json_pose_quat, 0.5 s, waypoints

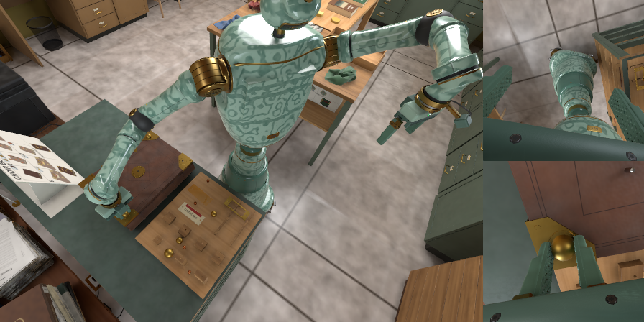R 185 -657 99, 0 0 -100, -50 87 0, 25. L 444 194 508, 0 0 -100, 0 -100 0, 110. Base. Camera 638 -447 1008, -46 29 -84, 41 91 8
{"right": {"position": [0.185, -0.657, 0.099], "rotation": [0.000, -0.257, 0.967, -0.001], "gripper": 0.025}, "left": {"position": [0.444, 0.194, 0.508], "rotation": [0.002, 1.000, 0.000, 0.002], "gripper": 0.110}, "base": [0.000, 0.000, 0.000]}

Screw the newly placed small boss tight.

{"right": {"position": [0.184, -0.656, 0.099], "gripper": 0.040}, "left": {"position": [0.445, 0.194, 0.507], "rotation": [0.002, 1.000, 0.000, 0.003]}}
